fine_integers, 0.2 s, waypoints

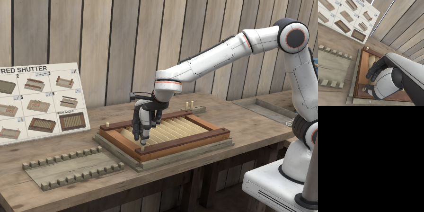R 487 420 107, 0 1 -100, 94 -35 0, 18, tips 21 48 176, 34 86 178, 9 86 178, -14 57 93, -31 56 85. Base. Camera -585 1319 725, 70 -63 -33, -64 -76 11
48650,42021,10708,-25740,-17948,-82,1758,2119,4754,17624,3390,8644,17810,911,8640,17813,-1428,5742,9348,-3068,5574,8457,0,0,0

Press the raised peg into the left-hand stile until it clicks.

48386,41813,8800,-25815,-17976,-85,1896,2096,4549,17687,3394,8620,17816,910,8680,17830,-1434,5741,9350,-2995,5602,8411,1,8,-1
